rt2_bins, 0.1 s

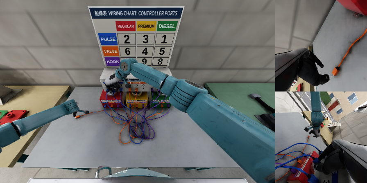R 537 153 244, 18 4 -98, 3 100 5, 3, tips 17 34 124, 17 58 125, 7 45 63. L 478 465 64, -15 40 -90, -94 -34 0, 15, tips 15 -25 124, 15 -69 126, 6 -43 74. Base. Head 0 46. Camera 118 0 663, 70 0 -72, 0 -100 0

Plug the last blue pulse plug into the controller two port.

0 129 128 128 128 128 132 254 128 133 125 129 122 125 128 128 128 128 128 128 128 128 128 214 128 128 128 128 128 128 128 128 128 128 128 128 128 128
